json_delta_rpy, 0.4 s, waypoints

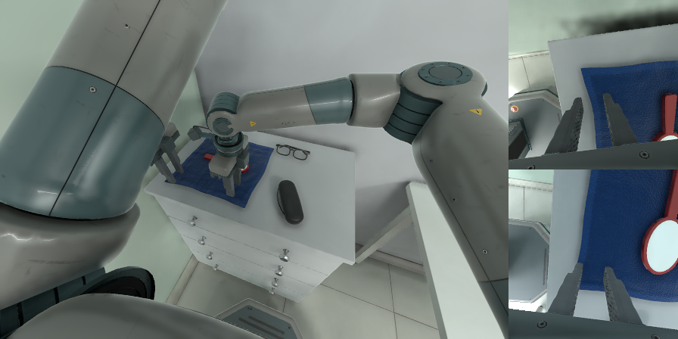R 442 212 892, 5 5 -100, 100 -3 5, 34. L 423 413 893, 6 -1 -100, 100 1 6, 33. Base. Camera 130 30 1353, 64 23 -73, 34 -94 0

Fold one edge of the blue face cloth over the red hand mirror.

{"right": {"position": {"x": -22.7, "y": -10.5, "z": -3.9}, "rotation": {"roll": -1.5, "pitch": 0.1, "yaw": 0.0}}, "left": {"position": {"x": 0.5, "y": -0.3, "z": -4.9}, "rotation": {"roll": 0.1, "pitch": 0.1, "yaw": 0.0}}, "base": {"forward": 0.1, "left": 0.1, "turn_left": 0.0}}
